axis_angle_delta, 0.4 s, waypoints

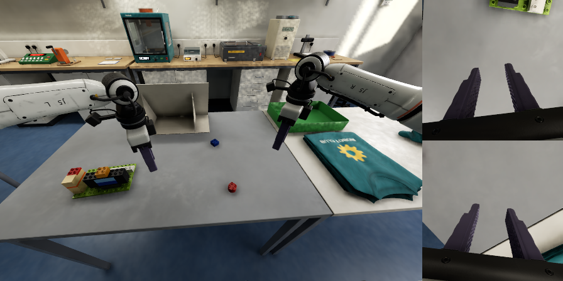R 500 -329 142, 0 0 -100, 68 -73 0, 45. L 501 140 113, 0 0 -100, 96 30 0, 42. Base. Head -9 41. Camera 153 -14 496, 74 -12 -66, -16 -99 0

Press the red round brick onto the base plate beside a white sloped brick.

right position: 0.0 0.0 0.0; rotation: 0.83 -0.26 -0.49 0.1
left position: -4.7 -15.7 -2.2; rotation: -0.02 -0.02 1.00 12.3
base: 0.0 0.0 0.0
